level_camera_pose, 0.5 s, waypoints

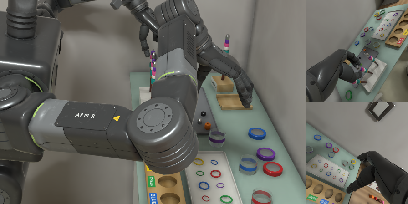R 165 529 987, 0 100 0, 100 0 7, 96, tips 15 -12 123, 21 106 124, 4 106 125, -13 107 122, -28 104 102. L 27 622 1424, -1 100 0, -93 -1 38, 19, tips 15 -30 124, 23 -64 125, 6 -64 125, -10 -40 61, -22 -40 56. Base. Camera 1584, 2 48 88, 100 -4 0
R541632497500600500600500507096t500500500i500500500m500500500r500500500l500500500 L507655606499600500407499538019t500500500i500500500m500500500r500500500l500500500 B500500500

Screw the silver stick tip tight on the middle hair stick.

L507655606499600499423499437019i500501501r500500503l501500503
